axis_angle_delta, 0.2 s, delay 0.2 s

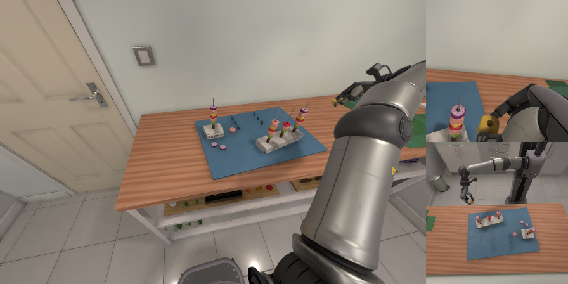R 495 -587 269, 32 39 -86, 76 -65 0, 11, tips 13 22 104, 13 53 105, 5 38 53, -9 36 46. Base. Camera 129 -21 546, 68 -16 -72, -23 -97 0

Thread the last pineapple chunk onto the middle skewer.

position: 2.8 4.9 -0.7; rotation: -0.01 0.00 -1.00 8.3; gripper: 0.0; thumb: 0.1 1.5 -0.5; index: 0.2 -1.4 -0.5; middle: 0.0 0.0 0.0; ring: 0.0 0.0 0.0
base: 0.0 0.0 0.0
